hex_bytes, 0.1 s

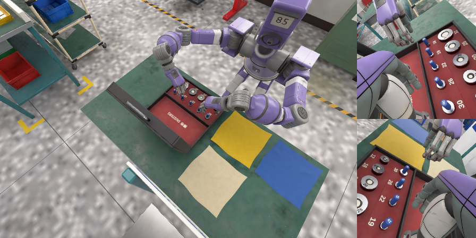R -5 776 578, 0 100 0, 63 0 -77, 40, tips 15 19 124, 21 74 125, 4 75 125, -12 75 122. L 161 767 434, 0 100 0, 86 0 -51, 40, tips 15 -19 125, 21 -74 126, 4 -74 125, -12 -75 122. Base. Camera 919, -1 89 45, 100 1 0

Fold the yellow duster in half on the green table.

8008008008008008009408008008008008008008008008008008008008008008008008008009418008008008008008008008008008008008007F48ED800
